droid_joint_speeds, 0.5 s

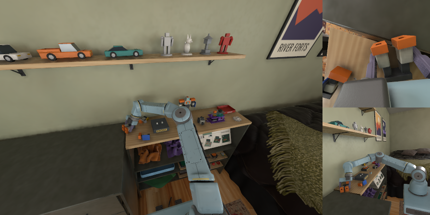R joints 13 68 68 69 -56 84 -102, 632 251 20, -24 44 -86, 88 48 0, 66. Torso joints 439. Base. Camera 27 164 587, 81 -20 -55, -23 -97 0

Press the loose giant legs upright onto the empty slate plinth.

[-0.02, 0.01, -0.01, -0.03, 0.00, 0.01, -0.01, 0.28, 0.000, 0.000, 0.000, 0.000]
